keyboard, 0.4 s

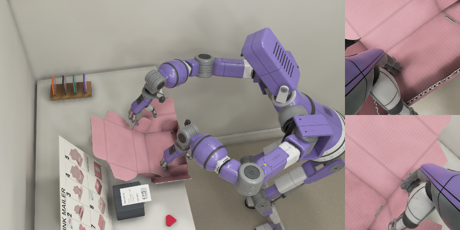R -108 1463 1219, 23 97 6, -93 24 -27, 72, tips 15 3 125, 21 90 125, 4 91 125, -12 91 121. L 37 1523 1035, 33 94 11, 94 -34 10, 94, tips 15 6 124, 21 -103 125, 4 -103 125, -13 -104 121. Base. Camera 1559, 1 76 65, 100 -1 0

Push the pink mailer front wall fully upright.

R> d28 r1 w4 x1 L> x1
